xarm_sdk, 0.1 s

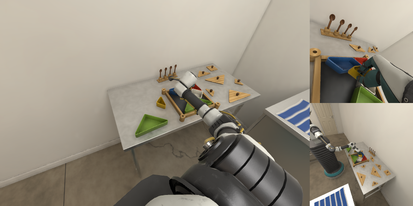R 434 -664 951, 2 -15 -99, 51 -85 14, 0, tips 16 39 125, 24 53 125, 8 52 126, -10 43 56, -22 41 51. Base. Head -40 46. Camera 54 -58 1530, 53 -44 -72, -64 -77 0
arm.set_servo_cartesian([434.2, -663.5, 951.5, 171.8, 3.5, 30.6])
arm.set_gripper_position(0)
arm.move_thumb(16.3, 39.3, 124.8)
arm.move_index(24.5, 53.1, 125.4)
arm.move_middle(8.2, 51.9, 125.5)
arm.move_ring(-9.8, 43.0, 55.6)
arm.move_little(-21.8, 41.4, 51.3)
base.move(0.0, 0.0, 0.0)
head.move(-40.0, 46.0)

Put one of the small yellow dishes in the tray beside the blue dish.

arm.set_servo_cartesian([434.3, -662.5, 937.3, 172.2, 4.3, 30.6])
arm.move_thumb(17.1, 57.6, 117.7)
arm.move_index(21.8, 44.3, 122.1)
arm.move_middle(5.3, 40.1, 118.8)
arm.move_ring(-9.9, 43.2, 55.2)
arm.move_little(-21.4, 41.5, 51.4)
base.move(0.0, 0.1, 0.0)
